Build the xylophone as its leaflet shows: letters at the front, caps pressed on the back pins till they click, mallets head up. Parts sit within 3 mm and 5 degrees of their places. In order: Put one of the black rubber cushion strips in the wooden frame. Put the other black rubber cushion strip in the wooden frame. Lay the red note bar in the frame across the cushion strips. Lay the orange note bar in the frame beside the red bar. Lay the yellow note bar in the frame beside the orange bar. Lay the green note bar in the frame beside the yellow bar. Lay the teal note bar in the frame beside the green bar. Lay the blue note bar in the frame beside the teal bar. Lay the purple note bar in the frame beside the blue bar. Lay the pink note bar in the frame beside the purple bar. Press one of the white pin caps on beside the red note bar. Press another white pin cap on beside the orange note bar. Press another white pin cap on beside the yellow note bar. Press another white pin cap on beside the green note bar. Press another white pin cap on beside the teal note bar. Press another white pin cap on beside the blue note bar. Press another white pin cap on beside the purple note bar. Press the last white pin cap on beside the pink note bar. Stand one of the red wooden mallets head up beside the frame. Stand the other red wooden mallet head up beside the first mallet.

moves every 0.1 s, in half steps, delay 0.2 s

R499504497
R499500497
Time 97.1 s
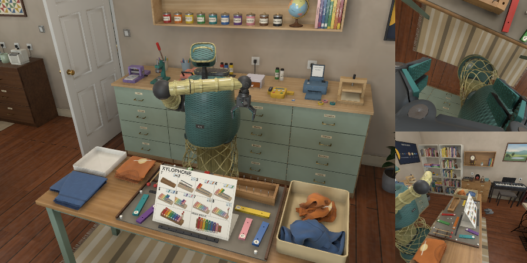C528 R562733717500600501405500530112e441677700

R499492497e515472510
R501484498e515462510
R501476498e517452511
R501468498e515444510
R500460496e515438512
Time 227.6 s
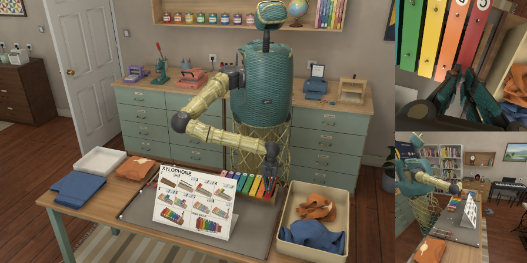C528 R584783610500600501593500464009e471699635

R501514496502500501500
R501516498
R501516498
R499514497
R500514496
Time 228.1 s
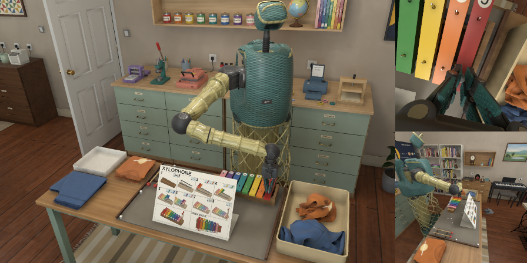C528 R585786610500600502593501464009e472700635

R500518496
R500524496
R499528497
R499530497
R500506496
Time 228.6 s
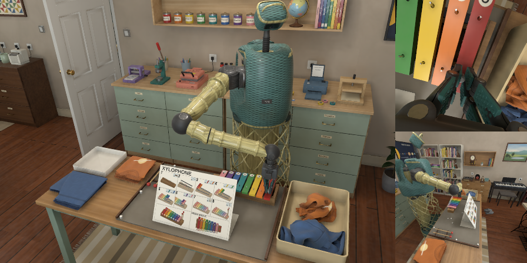C528 R585787610500600502593501464009e473701635

hold
hold
hold
R503496497
hold
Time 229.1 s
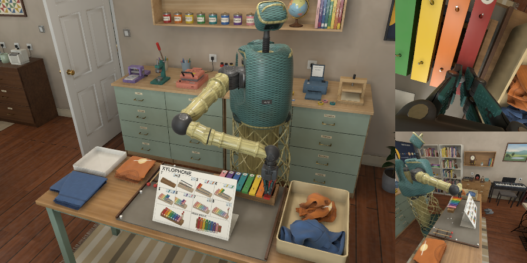C528 R584788610500600502593501464009e472701635

hold
R503486497
R501478496
R502480494
hold
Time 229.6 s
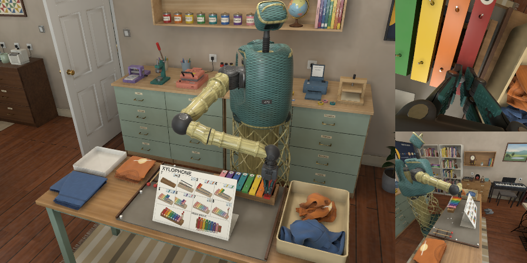C528 R584787610500600502593501464009e472700635

hold
hold
hold
R503502497
R503508497
R503512497
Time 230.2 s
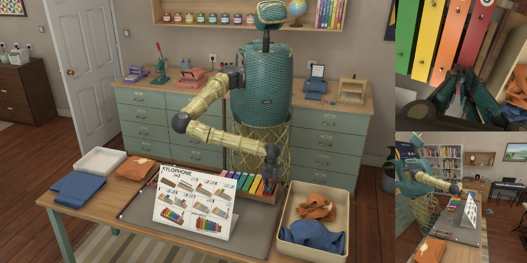C528 R584785610500600501593501464009e472699635

R501510496
R501506498
R502506501
R502506501
hold
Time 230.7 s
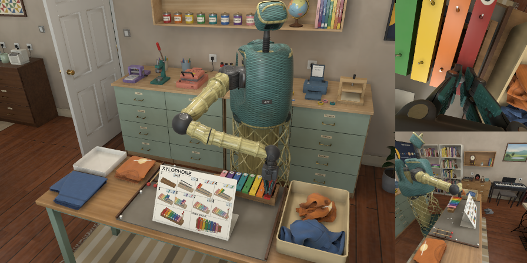C528 R585788610500600502593501464009e473700635

hold
R500506500
R501508498
R500508500
R502504501500500500510
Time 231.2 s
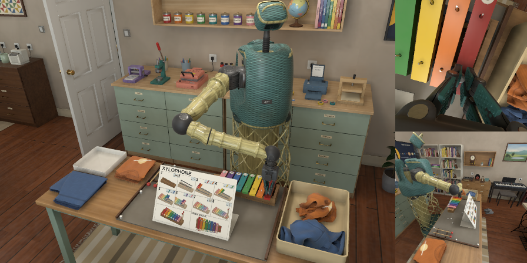C528 R585789609500600502593501464009e473701635

hold
hold
hold
R499506497
hold
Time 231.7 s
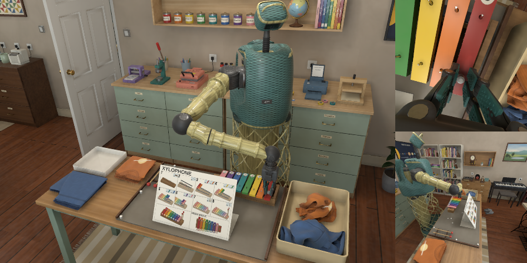C528 R585789610500600502593500463019e473701635

hold
hold
R501486496
R499466497500498500500e485476505
R493450497500492500500e477466509
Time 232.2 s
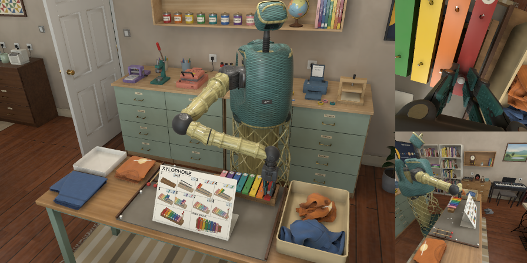C528 R584789610500600502593501463019e473701635

R479442499500486500522e467452513
R451434494500476500500e446444529
R422436496502464501500e424442548
R403450497502456501500e412442563
R394468498502452501500e408452574
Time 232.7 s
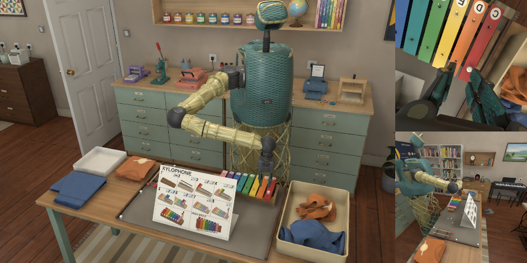C528 R577772609500600501597500478041e466693638

R389488499500448500500e408468585
R389508499500446500500e415478588
R389526499501446503500e422488588
R394540498501446503500
R397552500502446501500
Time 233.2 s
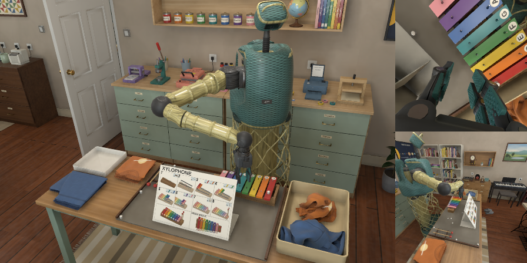C528 R547767610501600501597499526041e445684656

R400556498500446500500
R400562498499450502500
R404568500499456502500e453506578
R413570499500464500500e460510572
R421568500500472500500e464504566
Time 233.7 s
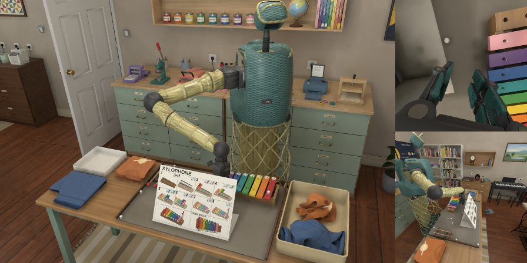C528 R519782610500600501573499569041e432685674

R439556498499482502500e474506552
R458546499e480506542
R475538499e483498532
R484530498e488498525
R493518497
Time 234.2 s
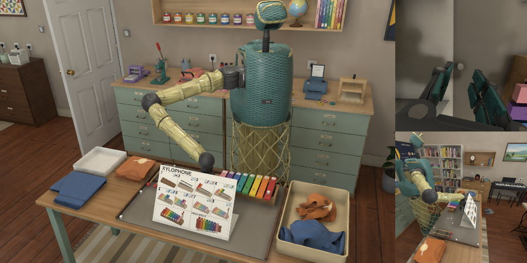C528 R502797611500600501559499581041e427689684

R499508497
hold
hold
R500520500502500501479
R499536502
R500540500
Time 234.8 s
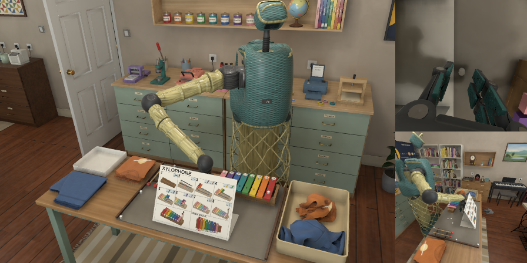C528 R500800611500600501559500581041e427690684

R499534497
R501522498
hold
hold
R499504497500500500480
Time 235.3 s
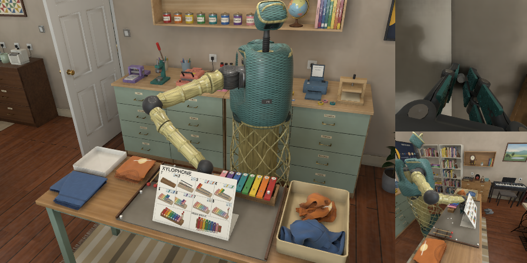C528 R500808611500600501559499581020e428693682

hold
hold
R501502498
hold
hold
